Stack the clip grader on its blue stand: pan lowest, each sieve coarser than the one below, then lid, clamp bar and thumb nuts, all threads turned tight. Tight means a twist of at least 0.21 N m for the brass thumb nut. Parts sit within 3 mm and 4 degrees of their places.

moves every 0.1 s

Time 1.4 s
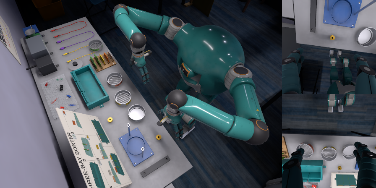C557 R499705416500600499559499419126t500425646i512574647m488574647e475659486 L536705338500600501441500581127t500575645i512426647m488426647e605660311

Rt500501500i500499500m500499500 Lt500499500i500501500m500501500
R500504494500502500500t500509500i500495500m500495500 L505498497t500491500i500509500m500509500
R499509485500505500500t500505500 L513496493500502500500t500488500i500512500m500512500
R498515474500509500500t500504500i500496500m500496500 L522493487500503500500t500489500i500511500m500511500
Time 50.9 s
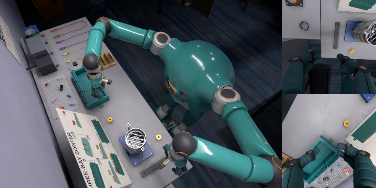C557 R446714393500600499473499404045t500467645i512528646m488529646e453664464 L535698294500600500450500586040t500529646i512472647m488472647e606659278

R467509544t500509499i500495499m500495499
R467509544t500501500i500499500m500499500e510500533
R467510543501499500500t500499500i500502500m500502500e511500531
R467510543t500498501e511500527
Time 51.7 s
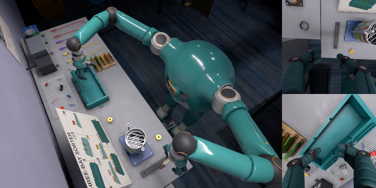C557 R417722430500600500474500403042t500470646i512529646m488529646e461665489 L535698294500600500450500586040t500529646i512472647m488472647e606658278

R467510544
R467510544
R467510543
R467509543
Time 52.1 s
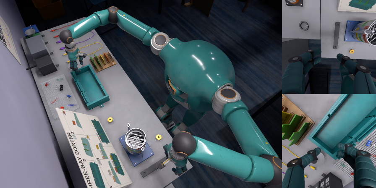C557 R403726449501600500475500403042t500470646i512529646m488529646e463667493 L535698294500600500450500586040t500529646i512472647m488472647e606658278

R467510543500499501500
R467510544
R469510542e491507489
R476510531e492506488
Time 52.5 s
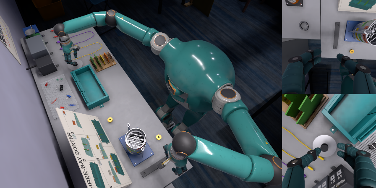C557 R389731468501600499476499403042t500470646i512529646m488529646e461670490 L535698294500600500450500586040t500529646i512472647m488472647e606658278

R484509520
R492506510
hold
hold
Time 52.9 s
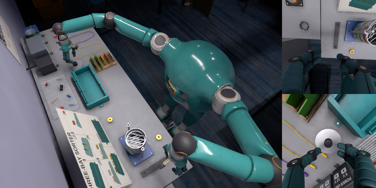C557 R386733471500600500476500403042t500470646i512529646m488529646e459672487 L535698294500600500450500586040t500529646i512472647m488472647e606658278

R500499500
hold
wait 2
R500509501
R500519502
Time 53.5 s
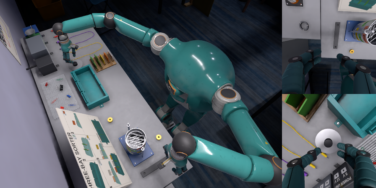C557 R386734471500600500476500403042t500470646i512529646m488529646e459672488 L535698294500600500450500586040t500529646i512472647m488472647e606658278

R500524502
R500524501
R500520500
R501513500
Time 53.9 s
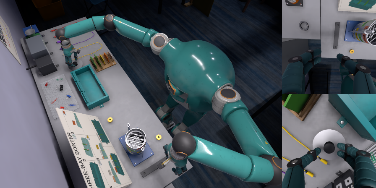C557 R386743472500600500476500403042t500470646i512529646m488529646e459675488 L535698294500600500450500586040t500529646i512472647m488472647e606658278

R500506500
R500502500
hold
Rt500505500i500497501m500497501
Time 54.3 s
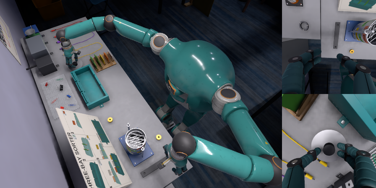C557 R386745472500600500476500403042t500470646i512529646m488529646e459676488 L535698294500600500450500586040t500529646i512472647m488472647e606658278

Rt500506500i500496501m500496501
Rt500506500i500495500m500495500
Rt500506500i500494500m500494500
Rt500506500i500494500m500494500
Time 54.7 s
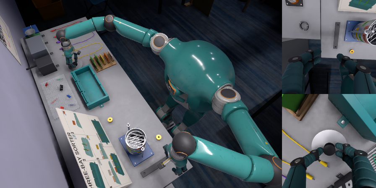C557 R386745472500600500476500403028t500478646i512523647m488523647e459676488 L535698294500600500450500586040t500529646i512472647m488472647e606658278

Rt500506500i500494500m500495500
Rt500501500i500499500m500494500
Rt500505498i500496499m500496499
Rt500513495i500490497m500492497
Rt500519492i500486495m500487495
R500498500t500515494i500488496m500490496
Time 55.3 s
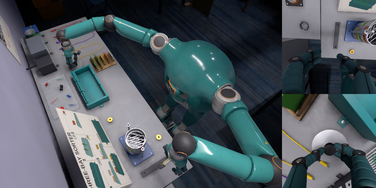C557 R386745472500600500476500403023t500480645i512521647m488520647e459676488 L535698294500600500450500586040t500529646i512472647m488472647e606658278

R500489500
R500478500
R500475500i500488496m500489497
R500478500t500516494i500487495m500488496
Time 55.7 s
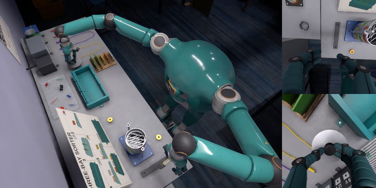C557 R386737472500600500476500403023t500480645i512521647m488520647e459674488 L535698294500600500450500586040t500529646i512472647m488472647e606658278

R500487500t500518493i500485495m500487496
R500495500t500519492i500484494m500485495
hold
hold
R503487496
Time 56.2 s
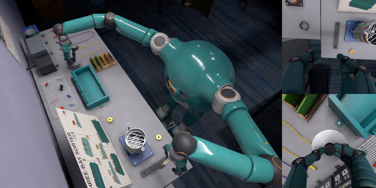C557 R386735472500600500476500403022t500481645i512520647m488520647e459673488 L535698294500600500450500586040t500529646i512472647m488472647e606658278

R508476490
R517475477
R527482464
R532486458e508487509
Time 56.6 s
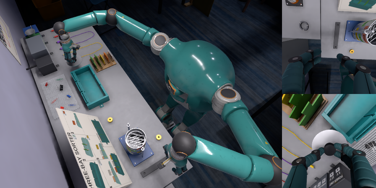C557 R393726462499600500476500403022t500481645i512520647m488520647e462668492 L535698294500600500450500586040t500529646i512472647m488472647e606658278

R533488457
R532489457500501499500
R532489457
R533489456
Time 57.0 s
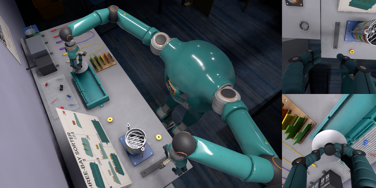C557 R407721444500600500475500403022t500481645i512520647m488520647e464665493 L535698294500600500450500586040t500529646i512472647m488472647e606658278

R533488456
R532488457
R532489457500501500500e493496486
R532489457
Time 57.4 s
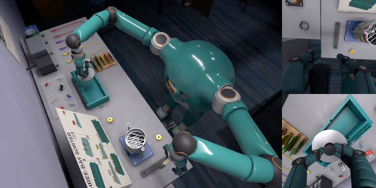C557 R421716425500600500475500403022t500481645i512520647m488520647e461664488 L535698294500600500450500586040t500529646i512472647m488472647e606658278

R532488457
R532488457
R532488457
R533489457e490495469
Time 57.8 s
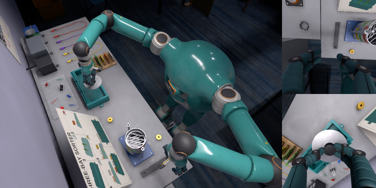C557 R435711407500600501474500403022t500481645i512520647m488520647e456663477 L535698294500600500450500586040t500529646i512472647m488472647e606658278

R533489457499501500500
R532488457
R532488457
R532489457
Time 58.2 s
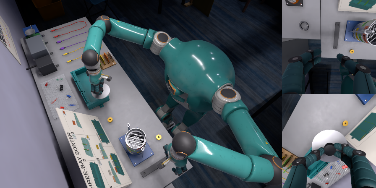C557 R449706388500600500473500404022t500481645i512520647m488520647e453661461 L535698294500600500450500586040t500529646i512472647m488472647e606658278

R532489457e499491456
R532488457500501500500
R532488457
R532489457
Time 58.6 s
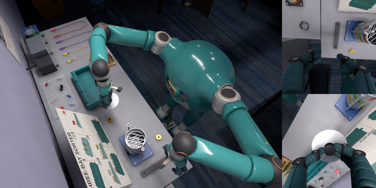C557 R463701370500600500473500404022t500481645i512520647m488520647e453658442 L535698294500600500450500586040t500529646i512472647m488472647e606658278

R532489457
R532490456e515490454
R533492456e519490453
R533493456499501500500e522491455
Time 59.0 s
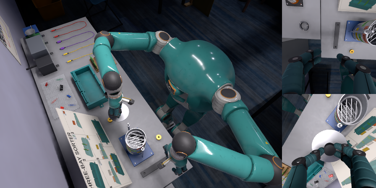C557 R477697351500600500473500404022t500481645i512520647m488520647e460654421 L535698294500600500450500586040t500529646i512472647m488472647e606658279

R533495456
R533497456
R532501458
R525513467
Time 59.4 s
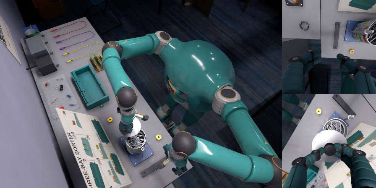C557 R492696332500600500472500404022t500481645i512520647m488520647e472653402 L535698294500600500450500586040t500529646i512472647m488472647e606659278

R517525477
R507531489
R502530497e496512499
R500522500
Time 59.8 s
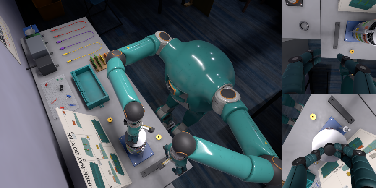C557 R496708326500600500472500404022t500481645i512520647m488520647e474659396 L535698294500600500450500586040t500529646i512472647m488472647e606659278

R500514501
R500511500
R500509500
R500505500
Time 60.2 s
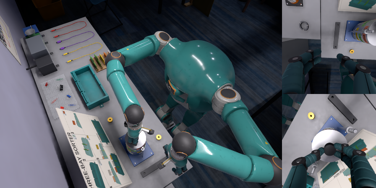C557 R496713326500600500472500404022t500481645i512520646m488520646e473661397 L535698294500600500450500586040t500529646i512472647m488472647e606658278

hold
hold
Rt500514494i500488496m500489496 L491509502
R500502500t500505499i500496499m500496499 L482518505
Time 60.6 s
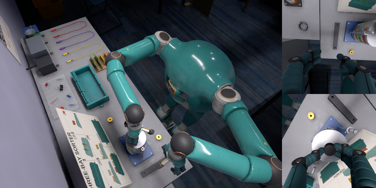C557 R496713326500600499472499404023t500480645i512520646m488520646e473661397 L533701295500600500449500586040t500529646i512472647m488472647e605659278

Rt500499500i500501500m500501500 L474527507
Rt500498500i500502500m500502500 L471533508
Rt500497500i500503500m500503500 L474541508
R500499500t500496500i500504500m500504500 L481545506
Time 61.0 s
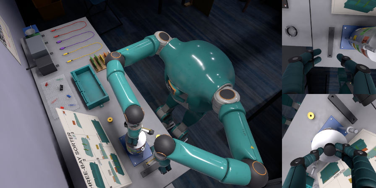C557 R496713326500600500472500404029t500477645i512523647m488522647e473661397 L521716298501600500449500586040t500529646i512472647m488472647e594664277

R500486500t500495500i500505500m500505500 L490547503e490515498
R501473502i500503500 L496545501e497514498
R503465513500499500500m500502500 L500537500e500513498
R504467525501497500500 L501527500e499510499
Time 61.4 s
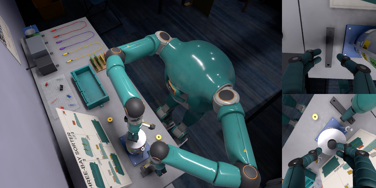C557 R497702329500600500473500404037t500473646i512527647m488527647e473657398 L520734298500600500449500586040t500529646i512472647m488472647e591671276

R506478539500494500500 L500513500
R508493550500493500500
R509501555501493500500
R509500555501492499500
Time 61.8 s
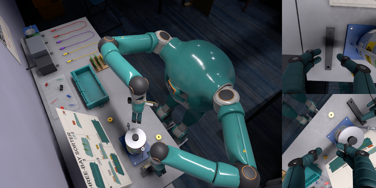C557 R500698350499600499483499401037t500473646i512527647m488527647e465653412 L520736299500600500449500586040t500529646i512472647m488472647e591672276

R510501554501492499500
R509501554501492500500
R509500554501492500500e488496539
R509500552501493499500
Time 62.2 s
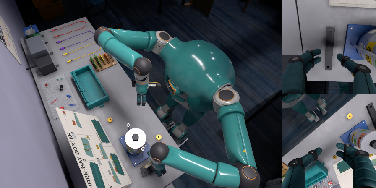C557 R504698373499600499495499400037t500473646i512527647m488527647e458652428 L520736299500600500449500586040t500529646i512472647m488472647e591672276

R508501542501494499500
R505500530501496499500
R503501516
hold
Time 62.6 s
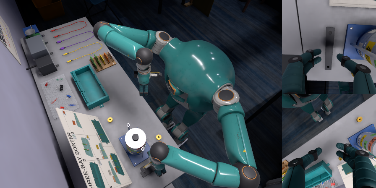C557 R506698384500600499500499400037t500473646i512527647m488527647e456652439 L520736299500600500449500586040t500529646i512472647m488472647e591672276

R500500500501500500500
hold
L500502501
L500509501
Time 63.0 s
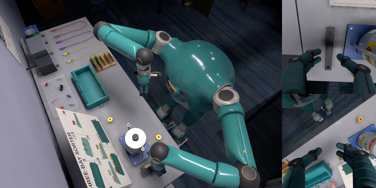C557 R506698384500600500500500400037t500473646i512527647m488527647e456652438 L520736299500600500449500586040t500529646i512472647m488472647e591672276

L500518501
L501523501
L501524501
L500519500
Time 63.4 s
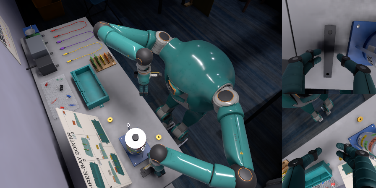C557 R506698384500600500500500400037t500473646i512527647m488527647e456652438 L520746299500600500449500586040t500529646i512472647m488472647e591676275

L500514500
L500507500
hold
L500500500
Lt500495500i500505500m500505500
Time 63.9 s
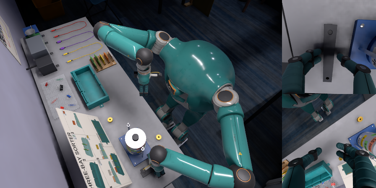C557 R506698384500600500500500400037t500473646i512527647m488527647e456652438 L520748299500600500449500586040t500529646i512472647m488472647e590678275

hold
Lt500495500i500505500m500505500
Lt500495500i500505500m500505500
Lt500495500i500505500m500505500
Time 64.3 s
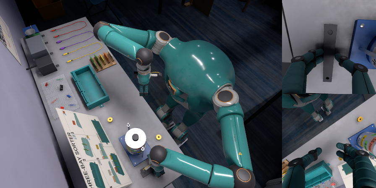C557 R506698384500600500500500400037t500473646i512527647m488527647e456652438 L520748299500600500449500586027t500523646i512478647m488478647e590678275

Lt500495500i500505500m500505500
Lt500499500i500501500m500501500
Lt500490497i500506498m500506498
Lt500482492i500513495m500513495
Lt500476489i500518493m500518493
L500494500
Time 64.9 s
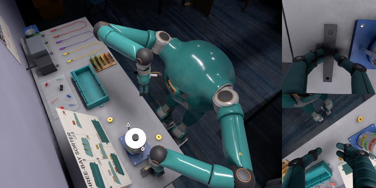C557 R506698384500600500500500400037t500473646i512527647m488527647e456652438 L520749299500600500449500586023t500520645i512480646m488480646e590678275

L500483500i500519493m500519493
L500476500
L500476500
L499482500
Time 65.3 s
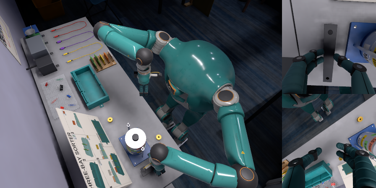C557 R506698384500600500500500400037t500473646i512527647m488527647e456652438 L520740299500600500449500586022t500519645i512480646m488480646e591675275

L500491500e499493501
L500498500
hold
hold
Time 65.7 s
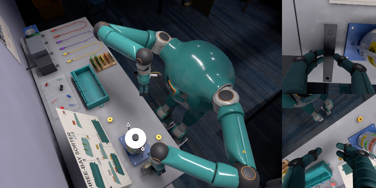C557 R506698384500600500500500400037t500473646i512527647m488527647e456652438 L520738299500600500449500586022t500519645i512480646m488480646e591673276

L500486500
L500472500
L499458500
L499452502500498500500
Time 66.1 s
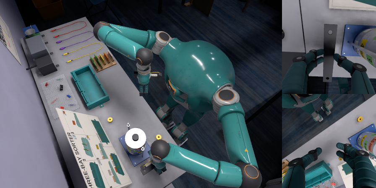C557 R506698384500600500500500400037t500473646i512527647m488527647e456652438 L520727299500600500449500586022t500519645i512480646m488480646e592669276

L497451505500492500500
L496456508500487499500e492481505
L495466510500484499500
L494475511500482500500
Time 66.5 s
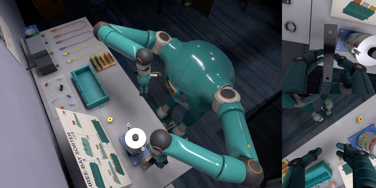C557 R506698384500600500500500400037t500473646i512527647m488527647e456652438 L519709302500600500436500577022t500519645i512480646m488480646e589662278

L494481512500481500500
L494483512500482500500
L494486512500482500500
L494489511500481500500
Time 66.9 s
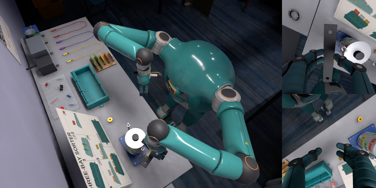C557 R506698384500600500500500400037t500473646i512527647m488527647e456652438 L516701307500600500417500556022t500519645i512480646m488480646e584658280

L494493511500481500500
L494495512500482500500
L494497512500482500500
L494498511500482500500
